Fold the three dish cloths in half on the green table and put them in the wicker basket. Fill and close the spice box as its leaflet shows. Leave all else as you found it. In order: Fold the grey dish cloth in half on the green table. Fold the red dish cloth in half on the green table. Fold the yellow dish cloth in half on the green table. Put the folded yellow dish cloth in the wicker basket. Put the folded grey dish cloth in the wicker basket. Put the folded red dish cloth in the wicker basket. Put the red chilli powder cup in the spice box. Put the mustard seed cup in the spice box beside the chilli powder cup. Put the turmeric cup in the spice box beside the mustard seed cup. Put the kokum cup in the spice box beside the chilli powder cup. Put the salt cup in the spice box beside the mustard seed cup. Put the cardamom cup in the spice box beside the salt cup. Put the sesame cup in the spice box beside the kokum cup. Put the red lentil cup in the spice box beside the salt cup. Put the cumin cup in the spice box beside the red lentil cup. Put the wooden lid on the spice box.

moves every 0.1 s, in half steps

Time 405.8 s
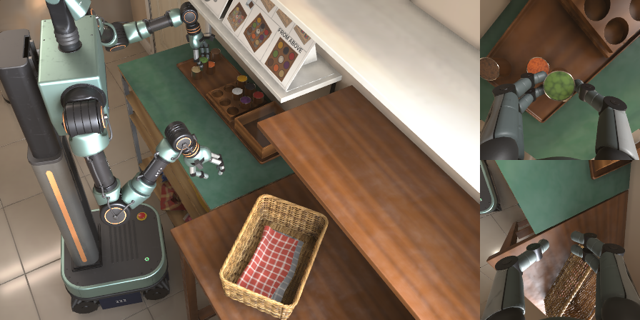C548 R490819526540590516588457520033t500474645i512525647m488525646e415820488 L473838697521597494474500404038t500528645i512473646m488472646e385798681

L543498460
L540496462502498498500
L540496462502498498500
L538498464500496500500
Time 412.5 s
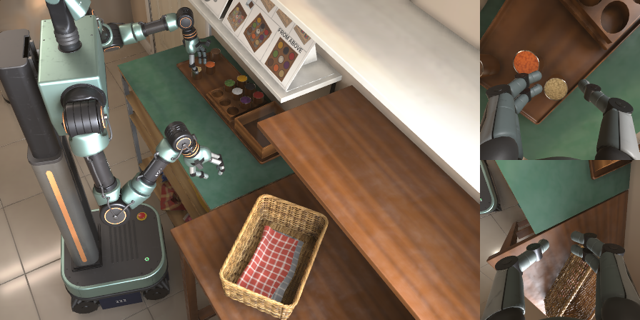C548 R490819526540590516588457520033t500474645i512525647m488525646e415820488 L468843695521597494470500405056t500538645i512464646m488464646e380799681

L472524517
L483528508
L492530503
L498528500
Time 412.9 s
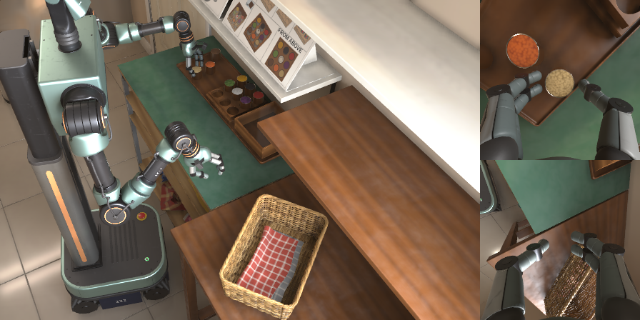C548 R490819526540590516588457520033t500474645i512525647m488525646e415820488 L465849697522597494470500405056t500538645i512464646m488464646e376798682

L498516498
L498504498
hold
Lt500496500i500504500m500504500
Lt500489500i500511500m500511500
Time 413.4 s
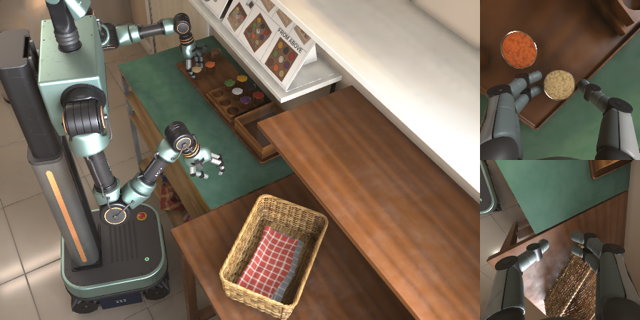C548 R490819526540590516588457520033t500474645i512525647m488525646e415820488 L465851697521597494470500405055t500537645i512465647m488465646e376799681

Lt500496500i500503500m500503500
Lt500498500i500502500m500502500
Lt500499500i500501500m500501500
Lt500493499i500506499m500505499
Lt500497500i500503500m500503500
Li500501500m500501500
Lt500494498i500505499m500504499
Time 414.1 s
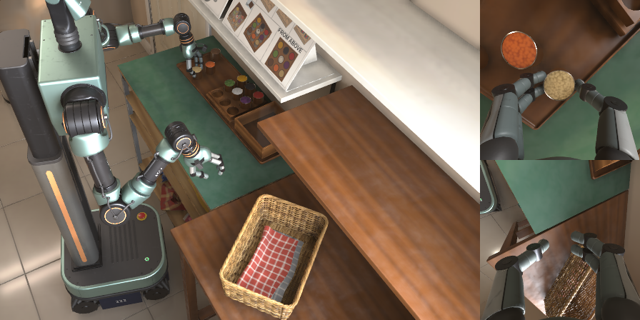C548 R490819526540590516588457520033t500474645i512525647m488525646e415820488 L465851697521597494470500405041t500530646i512471647m488471646e376799681

Lt500489497i500509498m500508498
Lt500487497i500510498m500510498
Lt500487497i500511498m500510498
Lm500510498
hold
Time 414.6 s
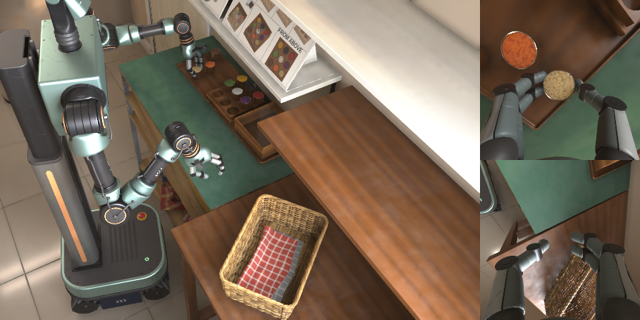C548 R490819526540590516588457520033t500474645i512525647m488525646e415820488 L465851697521597494470500405038t500528645i512472647m488472646e376799681

hold
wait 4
L498486498
L498472496
L500464496
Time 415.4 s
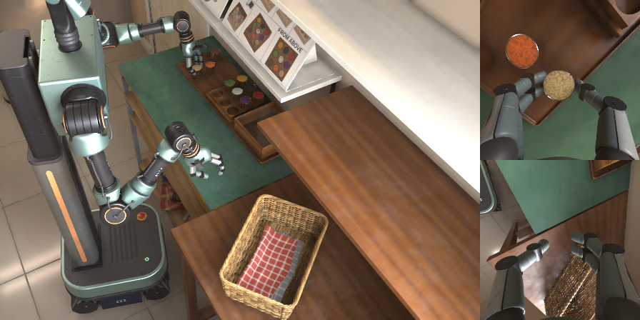C548 R490819526540590516588457520033t500474645i512525647m488525646e415820488 L465849697521597494470500405038t500528645i512472647m488472646e376798682

L503464494
L508468485
L515472475
L522478468498498500500
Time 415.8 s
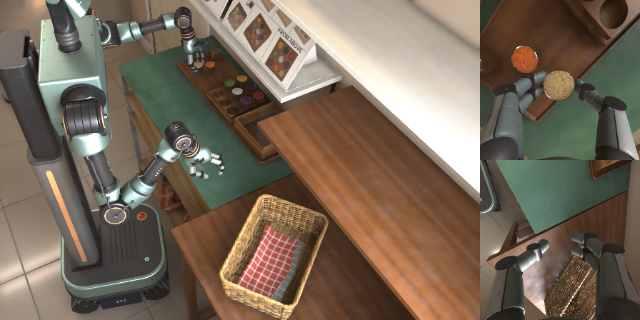C548 R490819526540590516588457520033t500474645i512525647m488525646e415820488 L468842694521597494470500405038t500528645i512472647m488472646e378798682

L524486460
L527492457500498500500
L525496456
L527496457500498500500
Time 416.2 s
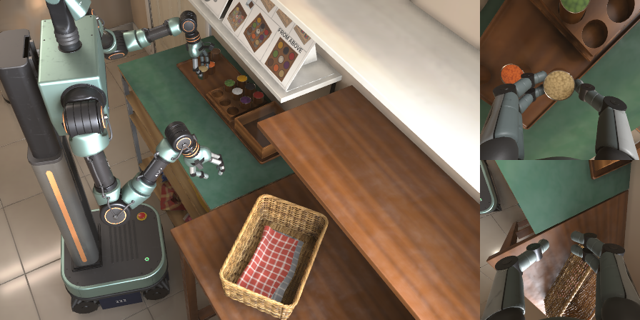C548 R490819526540590516588457520033t500474645i512525647m488525646e415820488 L474841685521597493471500404038t500528645i512472647m488472646e385804675

L529496457500496500500
L531498453
L530498451500498500500
L532498451
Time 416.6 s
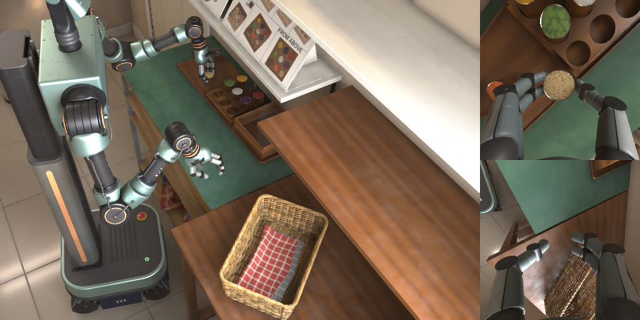C548 R490819526540590516588457520033t500474645i512525647m488525646e415820488 L480841675521597494474499404038t500528645i512472647m488472646e393809665

L532498451500496498500
L532498451
L529496453502498500500
L532496451500498500500
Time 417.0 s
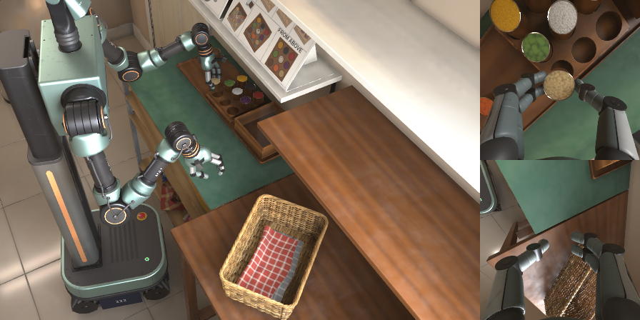C548 R490819526540590516588457520033t500474645i512525647m488525646e415820488 L487841666522597495475500403038t500528645i512472647m488472646e402813653

L532498451500498500500
L532498451500498500500
L529498455500496500500
L529498455
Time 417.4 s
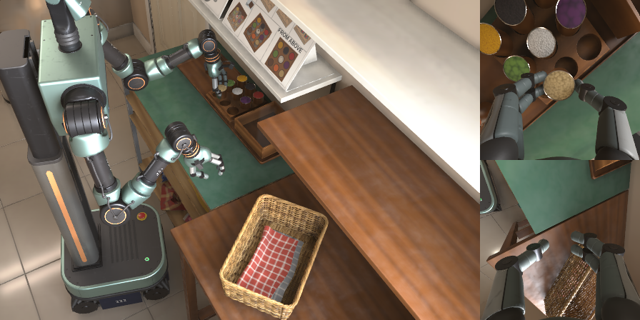C548 R490819525540590516588457520033t500474645i512525647m488525646e415820488 L495841654522597495478500402038t500528645i512472647m488472646e409813642

L527498459
L527498459500498498500
L524496460
L522498462500498500500
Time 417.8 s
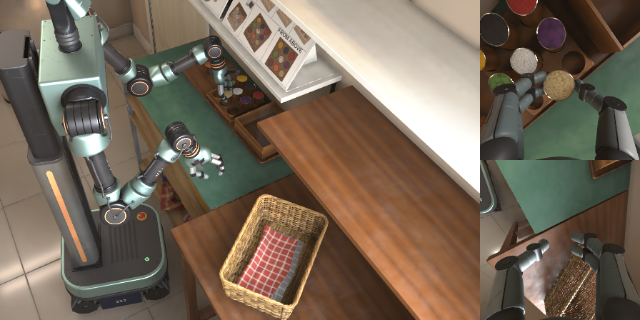C548 R490819525540590516588457520033t500474645i512525647m488525646e415820488 L500841646522597495479500402038t500528645i512472647m488472646e415813632

L522498464
L522500468500498500500
L517502474
L512508479
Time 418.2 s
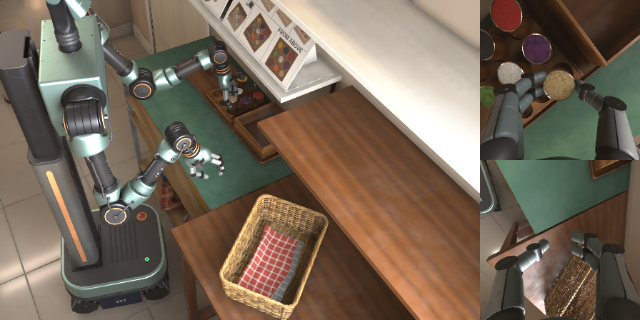C548 R490819525540590516588457520033t500474645i512525647m488525646e415820488 L505841639522597496480500402038t500528645i512472647m488472646e419811626

L508514485
L503512492
hold
hold
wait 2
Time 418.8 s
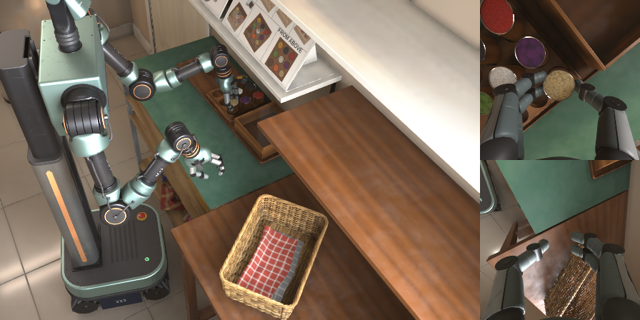C548 R490819525540590516588457520033t500474645i512525647m488525646e415820488 L506844637522597495480500402038t500528645i512472647m488472646e419811624

hold
L498498502
hold
L498498502
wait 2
L498498502
L498500502
L498504502
L498508502
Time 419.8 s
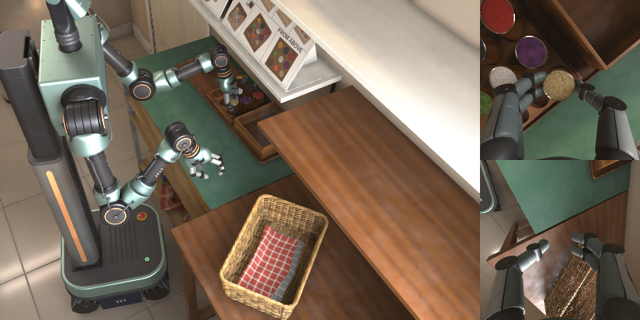C548 R490819525540590516588457520033t500474645i512525647m488525646e415820488 L506844638522597495480500402038t500528645i512472647m488472646e419811625

L498510502
L496510500
L496508500
L498508500
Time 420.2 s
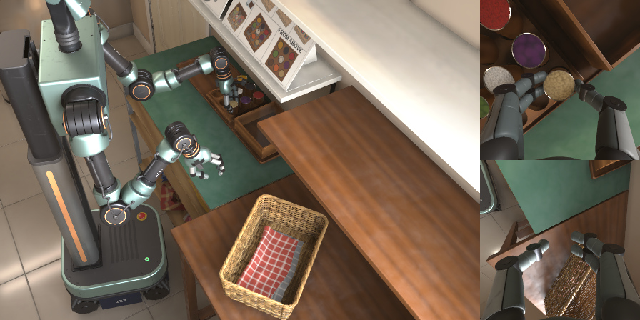C548 R490819525540590516588457520033t500474645i512525647m488525646e415820488 L506847638522597495480500402038t500528645i512472647m488472646e418811625

L498508500
L498506500
hold
hold
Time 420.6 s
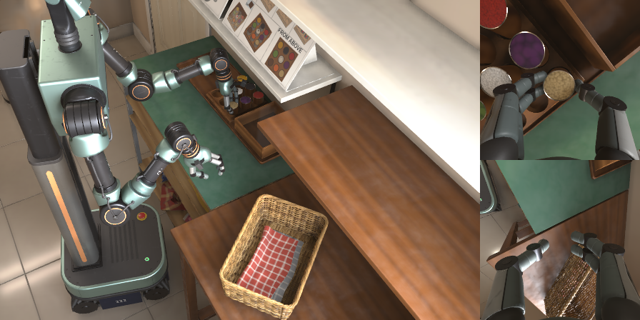C548 R490819525540590516588457520033t500474645i512525647m488525646e415820488 L506848638522597496480500402038t500528645i512473647m488472646e418811625

Lt500494499i500506499m500505500
L498498500t500501500i500501500m500501500
Lt500501500i500498500m500499500
L498498500t500502500i500497500m500497500
Lt500503500i500496500m500496500
hold
Lt500503500i500497500
hold
Lm500499500
L498496502
